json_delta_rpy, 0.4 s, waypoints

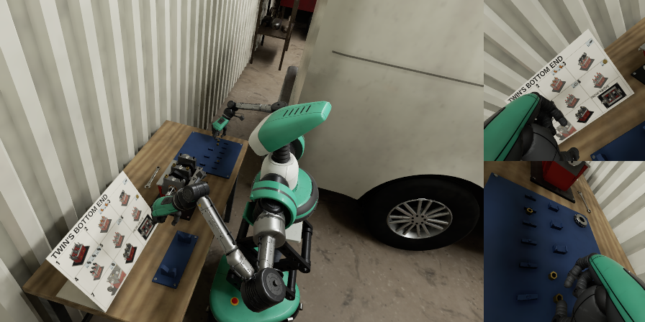R 431 -541 23, 0 0 -100, 53 85 -1, 11, tips 18 29 107, 18 65 108, 7 44 74, -10 40 66, -22 40 59. L 380 340 282, 0 1 -100, -100 1 0, 22, tips 15 -21 124, 15 -72 125, 6 -43 74, -10 -40 66, -21 -39 60. Base. Camera 96 935 1112, 9 -77 -63, -96 -23 14

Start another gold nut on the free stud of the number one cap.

{"right": {"position": {"x": 3.6, "y": -1.3, "z": -29.1}, "rotation": {"roll": 0.0, "pitch": -0.4, "yaw": 0.9}, "thumb": {"thumb_x": 0.1, "thumb_y": -0.2, "thumb_z": 0.0}, "middle": {"middle_x": 0.0, "middle_y": 0.0, "middle_z": -0.7}, "ring": {"ring_x": 0.0, "ring_y": 0.0, "ring_z": 0.1}, "little": {"little_x": 0.4, "little_y": -0.1, "little_z": -0.6}}, "left": {"position": {"x": 0.2, "y": 0.0, "z": -0.2}, "thumb": {"thumb_x": 0.1, "thumb_y": 0.0, "thumb_z": 0.0}, "index": {"index_x": -0.1, "index_y": -0.4, "index_z": 0.0}, "middle": {"middle_x": -0.2, "middle_y": -0.2, "middle_z": -0.6}, "ring": {"ring_x": -0.1, "ring_y": 0.1, "ring_z": -0.1}, "little": {"little_x": 0.3, "little_y": 0.0, "little_z": 0.0}}, "base": {"forward": -0.1, "left": 0.0, "turn_left": 0.0}}
